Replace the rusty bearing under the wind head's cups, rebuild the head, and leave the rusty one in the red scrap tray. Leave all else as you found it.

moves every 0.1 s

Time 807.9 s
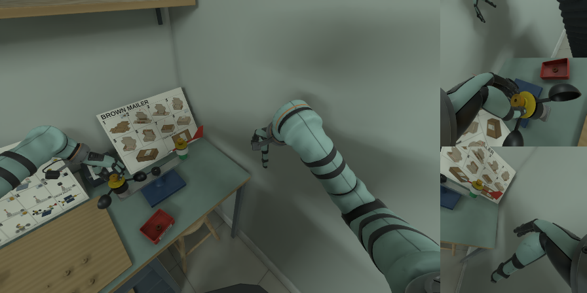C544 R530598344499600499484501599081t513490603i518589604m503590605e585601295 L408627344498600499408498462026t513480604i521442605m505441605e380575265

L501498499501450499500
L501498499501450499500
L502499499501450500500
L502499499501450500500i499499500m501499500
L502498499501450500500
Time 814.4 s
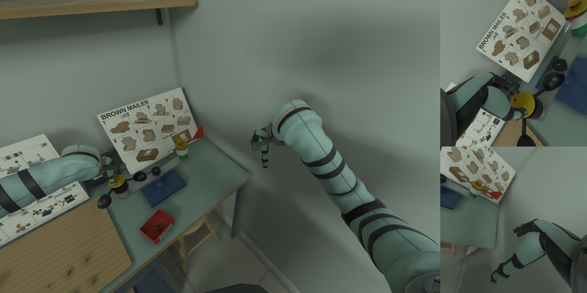C544 R530598344499600499484501599081t513490603i518589604m503590605e584601295 L408627344501600499550499413029t513482605i520440605m505440605e377573262

L501498500500451502500
L501498500500461502500e523502528
L500497500500472502500
L500497499500484501500
hold
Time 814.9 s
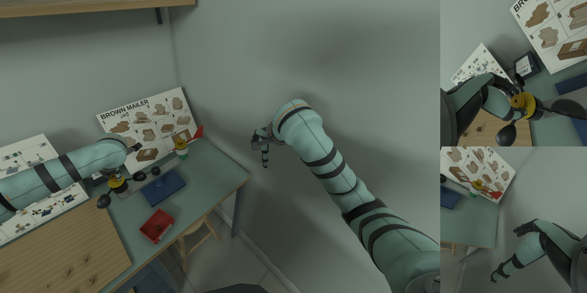C544 R530597344499600499484501599081t513490603i518589604m503590605e584601295 L408626344500600500592500460029t513482605i520440605m505440605e386574273

hold
hold
L500499499499501500500t500496499i500502500m500502500
Lt500494499i500504500m500504500
L500499499500502500500t500494500i500504500m500504500
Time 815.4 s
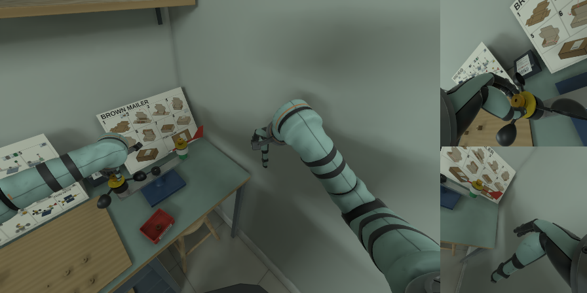C544 R530597344499600499484501599081t513490603i518589604m503590605e585601295 L408627344500600499592500460025t513479604i520442605m505442605e387574274

L499498499500504500500i500504500m500504500
L500498499500508500500t500501500i499500500m501500500
L500499498500514500500t500494498i500502499m500502499
L500499498500524500500t500488496i499505498m500505498
L500498499500533500500t501485495i499507498m499507497
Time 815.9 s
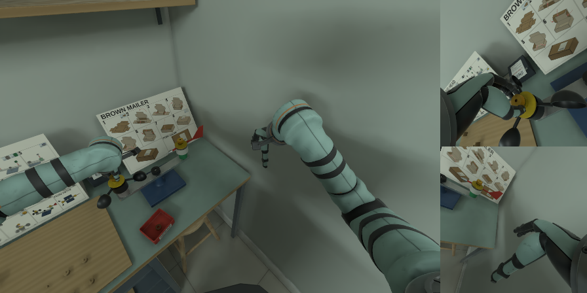C544 R530597344499600499484501599081t513490603i518589604m503590605e585601295 L408627344500600499580500440020t514476604i520444605m505444605e383575269

L500498499500537499500
L500498498500537499500i499507499m500507498
L501498498501537499500t500487496
L501498499501538499500i499508498
L500498499500537499500
